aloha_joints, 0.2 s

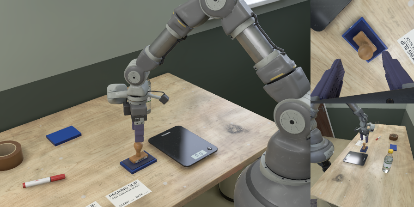R joints -10 40 18 104 -19 38 -21, 485 195 125, 2 1 -100, -86 51 -1, 66. Torso joints 223. Camera -382 841 828, 67 -56 -48, -64 -77 -1
[-0.169, 0.691, 0.311, 1.816, -0.323, 0.659, -0.372, 0.70, 0.223]

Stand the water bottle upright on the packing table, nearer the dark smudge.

[-0.084, 0.631, 0.309, 1.757, -0.257, 0.725, -0.370, 0.70, 0.223]
